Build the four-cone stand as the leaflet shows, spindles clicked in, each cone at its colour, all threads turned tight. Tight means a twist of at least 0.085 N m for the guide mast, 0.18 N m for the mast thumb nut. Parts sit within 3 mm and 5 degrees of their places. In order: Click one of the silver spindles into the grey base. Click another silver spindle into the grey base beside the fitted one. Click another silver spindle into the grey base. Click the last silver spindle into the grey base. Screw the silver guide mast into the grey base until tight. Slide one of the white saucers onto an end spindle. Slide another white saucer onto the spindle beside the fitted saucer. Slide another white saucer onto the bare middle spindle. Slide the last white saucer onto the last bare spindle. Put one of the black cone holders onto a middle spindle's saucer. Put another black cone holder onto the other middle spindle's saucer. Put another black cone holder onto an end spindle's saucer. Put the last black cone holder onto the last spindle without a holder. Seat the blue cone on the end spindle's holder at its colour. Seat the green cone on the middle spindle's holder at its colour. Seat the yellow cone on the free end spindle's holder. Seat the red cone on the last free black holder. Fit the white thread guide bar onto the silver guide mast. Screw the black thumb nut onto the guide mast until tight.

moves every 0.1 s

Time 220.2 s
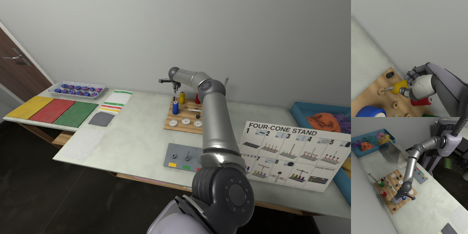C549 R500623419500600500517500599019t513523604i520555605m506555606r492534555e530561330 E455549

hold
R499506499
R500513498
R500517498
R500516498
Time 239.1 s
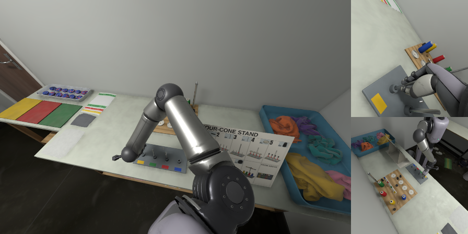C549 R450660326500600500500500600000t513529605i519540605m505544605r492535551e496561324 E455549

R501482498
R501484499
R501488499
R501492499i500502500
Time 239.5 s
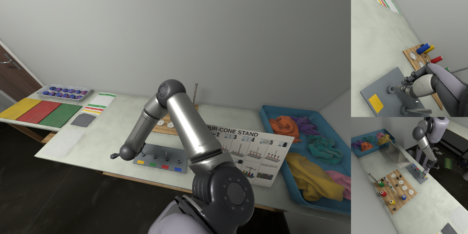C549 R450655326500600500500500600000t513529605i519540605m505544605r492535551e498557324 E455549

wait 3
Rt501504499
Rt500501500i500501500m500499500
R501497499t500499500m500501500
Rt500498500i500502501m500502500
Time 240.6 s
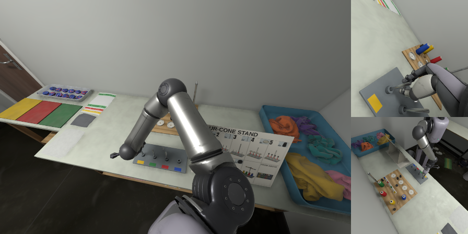C549 R451654326500600500500500600015t513523605i519548606m505552605r492534552e498557324 E455549

Rt500499500i501515499r500499504
Ri501505500
Rt500501500i500498500
R499499499
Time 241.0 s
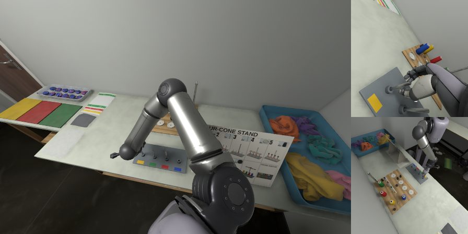C549 R450654326500600500500500600020t513523605i520556605m505555605r492533555e498557324 E455549

R499497499
R499489499
R500479500
R504466505
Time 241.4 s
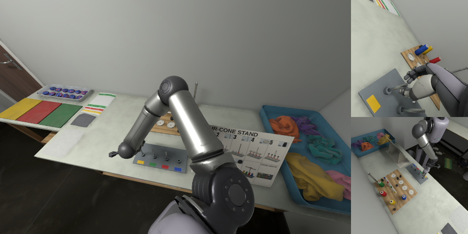C549 R450650326500600500500500600019t513523605i520555605m505555605r492533555e499555324 E455549

R510459513
R520462528501500500500
R529471540e552486506
R535482550502500500500
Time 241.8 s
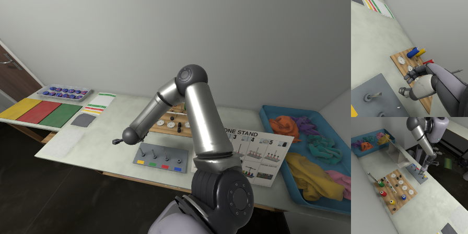C549 R457638337500600501500499600019t513523605i520555605m505555605r492533555e512546325 E455549

R537489554502500500500
R538494555
R538497554502500500500
R538498554502500500500
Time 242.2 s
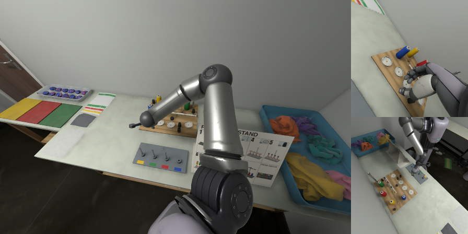C549 R470636356499600503500497600019t513523605i520555605m505555605r492533555e529547326 E455549

R538499555503500499500e538510499
R538499555
R537499555502500500500
R537498555502500500500
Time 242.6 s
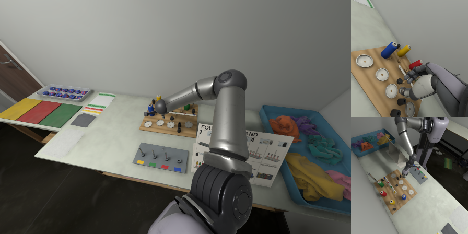C549 R483636376500600505500495600019t513523605i520555605m505555605r492533555e541551325 E455549

R537498555503500500500
R538498555
R538499556e506512502
R538500556e500513504
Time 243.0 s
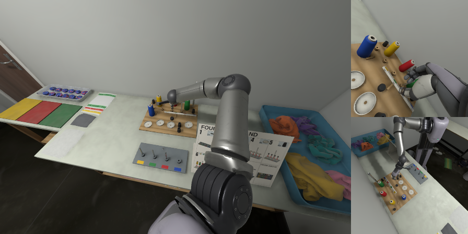C549 R497636395500600506500494600019t513523605i520555605m505555605r492533555e545554325 E455549

R538502555e494515506
R536507554e486520509
R534513550
R526519538
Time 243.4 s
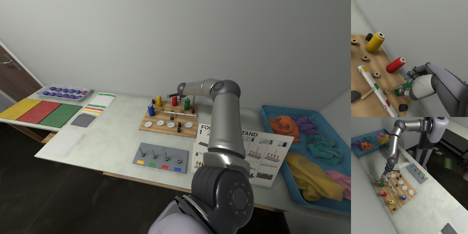C549 R509639414500600506500494600019t513523605i520555605m505555605r492533555e541560328 E455549

R517520524
R507515511
hold
R500501500501501500500
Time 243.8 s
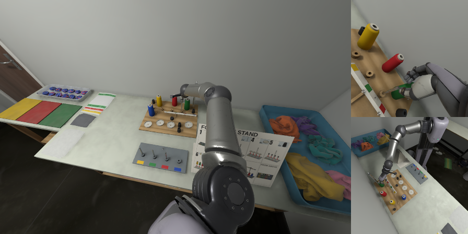C549 R512644418500600507500493600019t513523605i520555605m505555605r492533555e537567330 E455549

hold
hold
hold
R500510498
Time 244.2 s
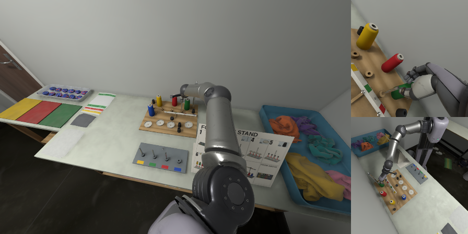C549 R512645418500600507501493600019t513523605i520555605m505555605r492533555e537567330 E455549

R500521498
R500527498
R499525499
R500517498
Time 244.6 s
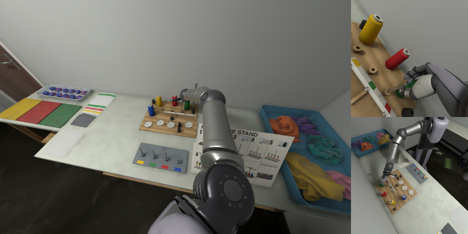C549 R512653418500600507501493600019t513523605i520555605m505555605r492533555e534572331 E455549

hold
R500501498
Rt500505500i500497500m500495500
Rt500506500i500496500
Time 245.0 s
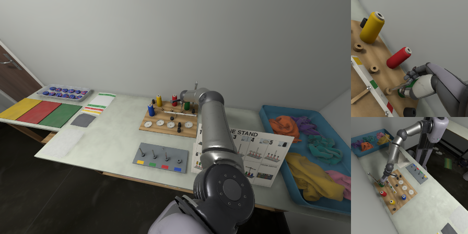C549 R512655418500600507501493600015t513526605i520554605m505553606r492533555e533573331 E455549

Rt500506500i500496500m500494500
Rt500506499i500496500m500494499
Rt500506500i500496500m500494500
Rt500505500i500495500m500495500
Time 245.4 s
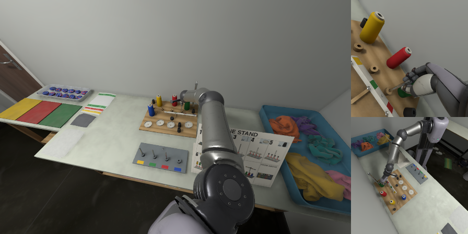C549 R512655418500600507501493600003t513532605i520549605m506546605r492533555e533573331 E455549

Rt500505500i500495500m500495500
Rt500503498i500499499m500499499
Rt500506498i499498499m500499499r500501498
Rr500500498
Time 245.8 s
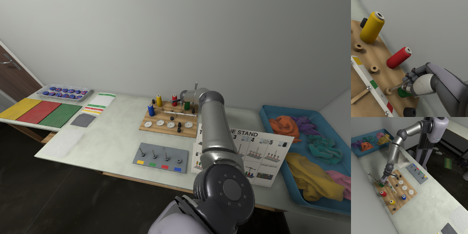C549 R512655418500600507501493600000t513534605i520549606m506544605r492534554e533573331 E455549

Rt501507498i499495499m500498499r500500497
Rt501506498
hold
Rr500501498
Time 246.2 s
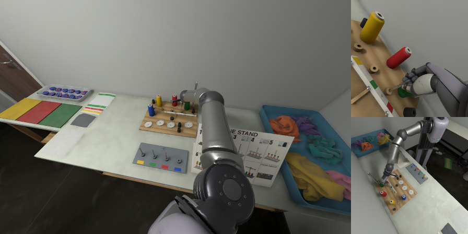C549 R512655418500600507501493600000t513535604i520548606m506543605r492534552e533573331 E455549

hold
R500493499t501505498m499499500
R500483499
R499472497500502499500t501505499
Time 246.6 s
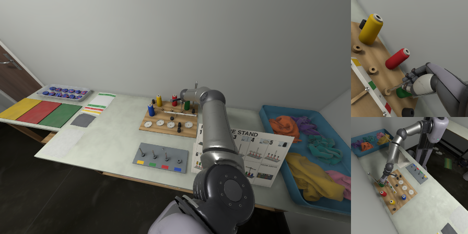C549 R512652418500600507501493600000t512534604i520548606m505543605r492535550e534572330 E455549

R499465493500507499500
R498464484499514500500
R498469472499519500500
R497476458499522500500
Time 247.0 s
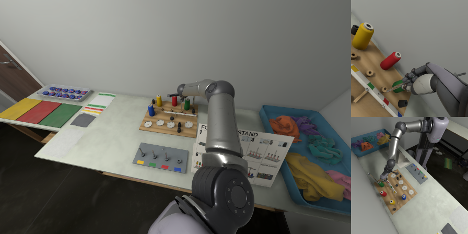C549 R512641412501600506517494598000t512534605i520548606m505543605r492535550e538562329 E455549

R497483446499523500500
R496489437499523500500i499495498
R496495432498523501500t502506498
R495499430498522501500
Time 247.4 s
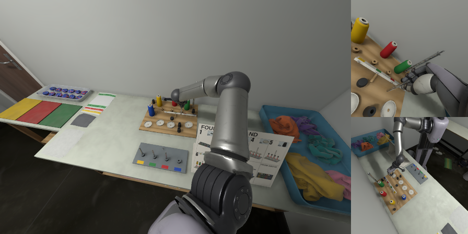C549 R510637391502600505543495590000t512534605i520548606m505543605r492535550e544552325 E455549

R495501429498521501500m500498499
R496502429497521500500
R496501429497521500500
R495501429497521501500
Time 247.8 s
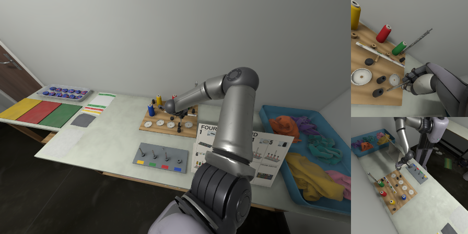C549 R509638367501600502564497576000t512534605i520548606m505542605r492535550e546547322 E455549

R495502428498521501500
R495502428498521501500
R496502428498521500500
R496503429498521500500
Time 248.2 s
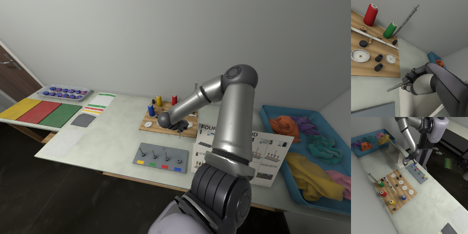C549 R508638343500600501581499558000t512534605i520548606m505542605r492535550e544545322 E455549

R495506430499522500500
R495510435499523500500
R496515441499524499500
R497519453498523500500
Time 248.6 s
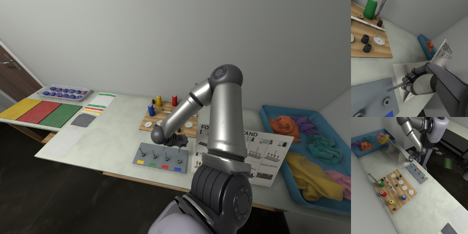C549 R506642322500600501594499534000t512534605i520548606m505542605r492535550e536547325 E455549

R498523467498521500500
R498520481499516500500
R499512491t502505499i499496499m500499500
R499505496500504500500
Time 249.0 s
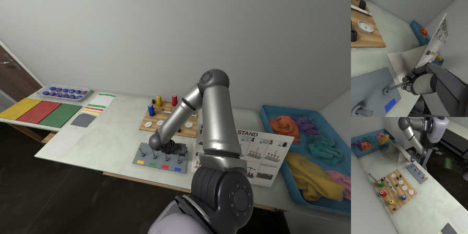C549 R506648316501600500598499518000t513534605i520548606m505542605r492535550e529551327 E455549

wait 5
R500499499
hold
hold
R500499499
R500499498
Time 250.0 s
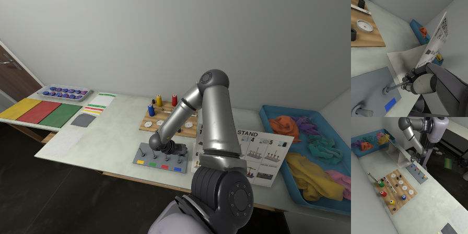C549 R506648316500600500599500517000t513534605i520548606m505542605r492535550e529552328 E455549

hold
hold
R500499499
hold
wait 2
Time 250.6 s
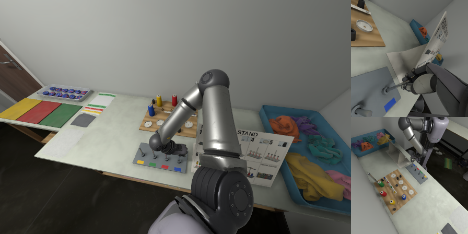C549 R506648315500600500599500517000t513534605i520548606m505542605r492535550e529551328 E455549

hold
R501502499
R502506498
R502508498
R501509499
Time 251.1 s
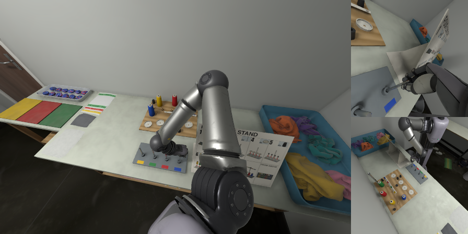C549 R507650315500600500599500517000t513534605i520548606m505542605r492535550e529552328 E455549

R500506499
hold
hold
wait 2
R498501499t503508497i498494498m500498499
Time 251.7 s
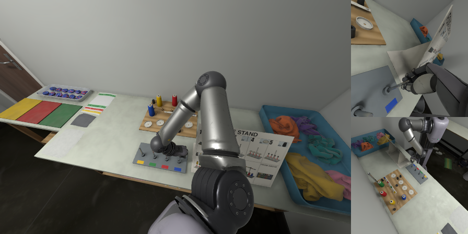C549 R507652315500600500599500517000t513534605i521548606m505542605r492535550e528553328 E455549

R497502499499501500500r500501499
R496504499t502509497i498492497m500496498r500501498
R496504499t502507498i499494498m500497499r500500499
R497503499t501502500i500498500m500499500r500499500
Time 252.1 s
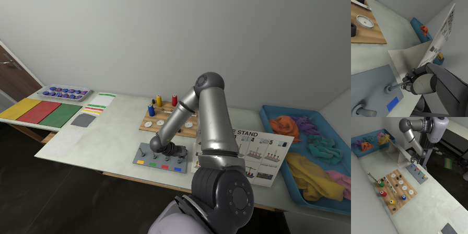C549 R506653315500600499599500516000t513534605i520548606m505541605r492536549e527554329 E455549

Rt500499500i500501500m500502500r500499501
R499501499t500498500i500503500m500503500
R500502500501500499500t500497499i500504499m500505500r500500501
R501505500501500497500t500496500i500504500m500506501
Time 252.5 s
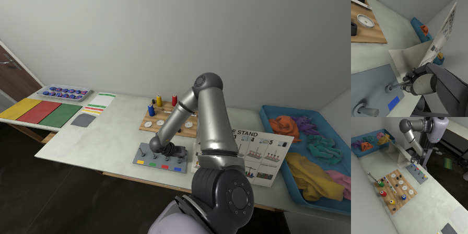C549 R505654315500600500599500516003t513532605i520551606m505544605r492535550e526555329 E455549

R502506500501500496500t500489500i500510500m500513501r500500503
R502509500501500494500t500482500i500517500m500519500r500499504
R503510500501500494500t500476499i500522499m500521500r500499504
R503512501501500493500i500515499m500519499
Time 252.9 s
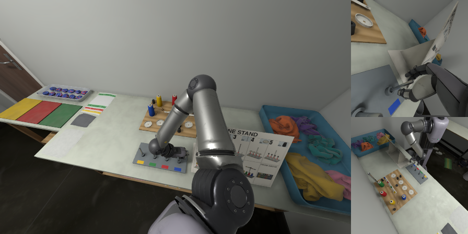C549 R507657315507600501598493516038t513515605i520568606m505563605r492534554e521557329 E455549

R504513501501500493500i500507500m500511500
R504514501501500492500r500500501
R504513500502500492500m500502500
R503512500502500493500
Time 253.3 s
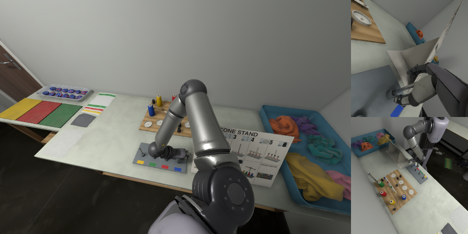C549 R508661316516599502597484516058t513505604i520575606m505574605r492534555e514562330 E455549

R503510500501500494500
R502508500501500495500
R502507499500500496500
R501507499
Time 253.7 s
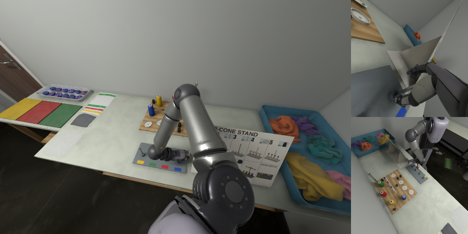C549 R510665316522597503596477516058t513504604i520575606m505575605r492534555e510565329 E455549

R500508499
R500511499
R500513499
R500514499
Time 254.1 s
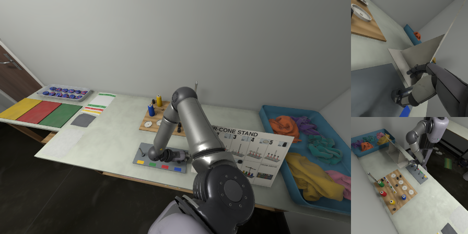C549 R510668316523597503596477516059t513504604i520575606m505575605r492534555e508568329 E455549

R500515500
R500514500
R500512500t499500501
R500504500e499506500
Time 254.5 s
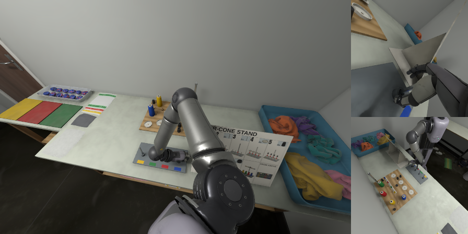C548 R509669317522598503596478516059t513504604i520575606m505575605r492534555e508569331 E455549

R500495500t500506500i499498499m500496500e501498500
R500491500t500511500i499490500m500489500e502496500
R500488500t500502500i500489500m500488500
R499489499501499502500t500496500i500488500m500488500
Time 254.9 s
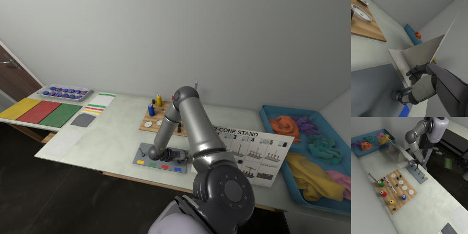C549 R510667316522597503596477516044t513510605i520567606m505566605r492534555e510567329 E455549

R497492498500499506500i500488500m500488500
R495494497499500509500t500501500i500495500m500497500
R495495497498500510500t500509499i500500499m500501499r500500499
R494495497498500511500t500502500i500496500m500496500r500500501
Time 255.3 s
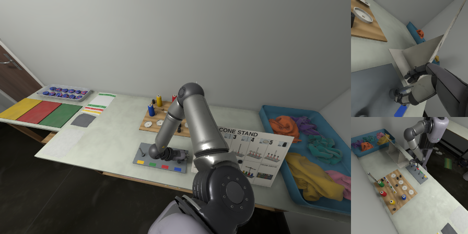C549 R508664316514599502598486516037t512508605i520558605m505558605r492534555e514564330 E455549

R495495497498500511500t500508500i500495500m500496500
R496496497499500509500t500513500m500496500
R496497498499500507500i500497500m500497500
Rt500507500i500499500m500499500r500500499
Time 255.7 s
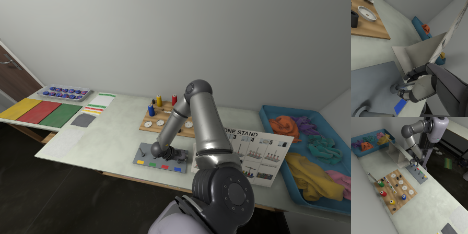C549 R506663315502600500599498517021t512520605i520553605m505553605r492534556e520561330 E455549

Rt500503499i500496499m500496499
R499499499500500501500t500503500i500499500m500499500
Ri500499500
Rt501506499i500498500m500498500r500500499
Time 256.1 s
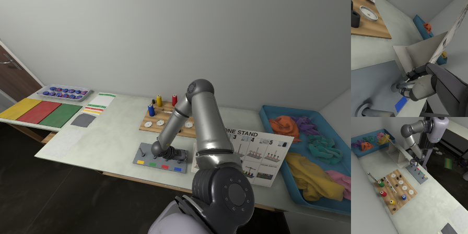C549 R506663315500600500599500517015t513524604i520551605m505551605r492534555e521561330 E455549

Rt500501500i500501500m501500500r500500501
Rt500501500m500501500r500500501
hold
Rt500504500i500495500m500496500
Ri500495500
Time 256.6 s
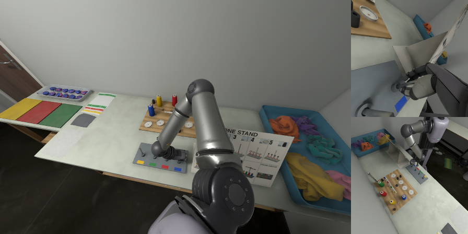C549 R506663315500600500599500517012t513527604i520551605m505551605r492534556e521561330 E455549

Rt500504500i500495500m500495500
Rt500504500i500495500m500495500
Rt500499500i500495500m500495500
Rt500501500i500498500m499500500
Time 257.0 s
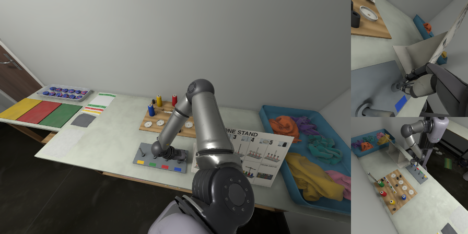C549 R506663315500600500599500517003t513529605i520545606m506545605r492534556e521561330 E455549

R501499499t500505499i499499499m500500499r500500498
R500497499
R500493499t500506498i499498499m500498499r500500497
R500489499
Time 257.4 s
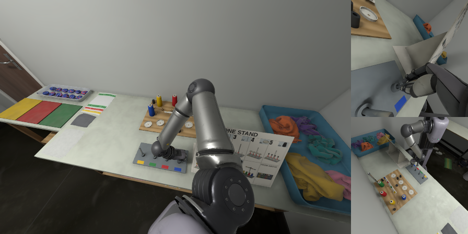C549 R506662315500600500599500517002t513530605i520544605m505545604r492534554e522560330 E455549

R501486499r500500498
R501484499m500499500r500501498
R500483499t501505499
R500485499
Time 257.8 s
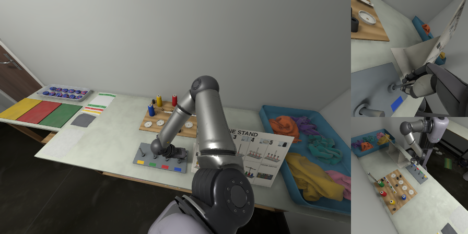C549 R506658315500600500599500517002t512530604i519544605m505544605r492534551e524557329 E455549

R500488499
hold
hold
hold
hold
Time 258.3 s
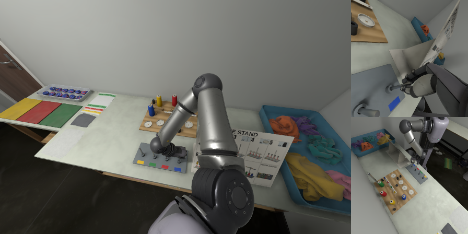C549 R506655315500600500599500517002t512530605i520544605m505544605r492535551e526555329 E455549

Rt500503499i500499500
R500498499t500499500i500499500
Rt500498500i500502500m500502500
Rt500497500i500503500m500503500
Rt500497500i500505500m500505500
Rt500494500i500509500m500509500r500500501
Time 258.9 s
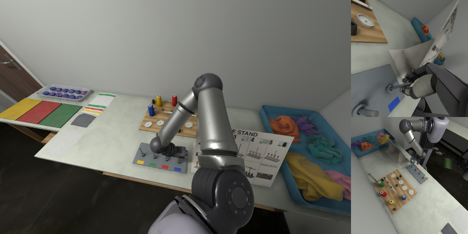C549 R506655315500600500599500517008t512526605i520547605m505547605r492535551e526555329 E455549

Rt500497500i500508500r500499503
Rm500506501r500499503
Rr500500503
Rr500500502
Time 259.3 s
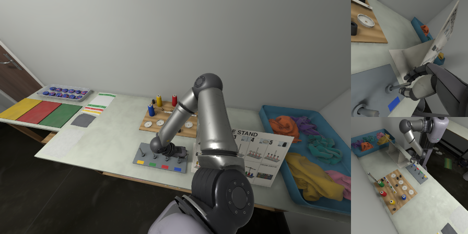C549 R506655315500600500599500517019t512523605i520555605m505555605r492534555e526555329 E455549

hold
R500499499
R500494499
R500486499
R499476502t500494500i500506500m500506500
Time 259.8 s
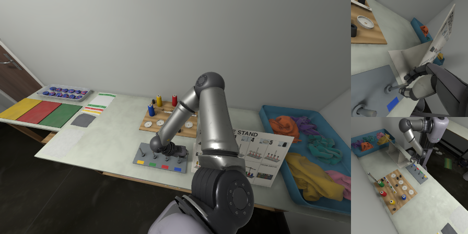C549 R506652315500600500599500517020t512523605i520555605m505555605r492534555e527554328 E455549

R499469506500498500500
R498464516500494499500
R497460529501488498500e526481489
R497458541501483497500
